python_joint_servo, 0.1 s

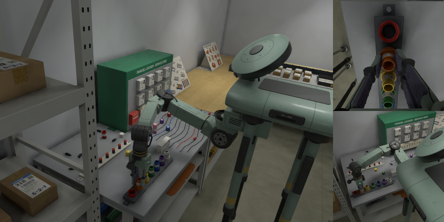R joints 3 105 -85 113 -74 88 20, 481 366 60, 0 0 -100, 100 0 0, 25. Torso joints 593. Base. Camera -9 1142 857, 40 -81 -43, -88 -48 8
arm.servo_j([0.054, 1.829, -1.488, 1.971, -1.299, 1.544, 0.354])
arm.gripper.move(0.025)
torso.move(0.593)
base.move(0.000, 0.000, 0.000)

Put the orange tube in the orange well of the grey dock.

arm.gripper.move(0.038)
